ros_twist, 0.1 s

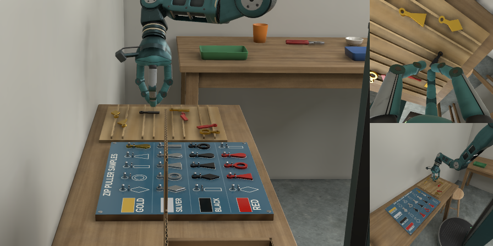R 480 -86 857, 0 1 -100, -4 -100 -1, 9, tips 0 -22 152, 7 4 152, -7 4 152. Base. Camera 461 1393 1302, -4 -94 -33, -100 4 2

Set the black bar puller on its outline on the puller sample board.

twist: {linear: {x: 0.008, y: -0.055, z: -0.013}, angular: {x: -0.01, y: 0.05, z: 0.00}}
gripper: {position: 0.006}
thumb: {thumb_x: 0.000, thumb_y: 0.000, thumb_z: 0.000}
index: {index_x: 0.000, index_y: 0.000, index_z: 0.000}
middle: {middle_x: 0.000, middle_y: 0.000, middle_z: 0.000}
cmd_vel: {linear: {x: 0.000, y: 0.000}, angular: {z: 0.00}}
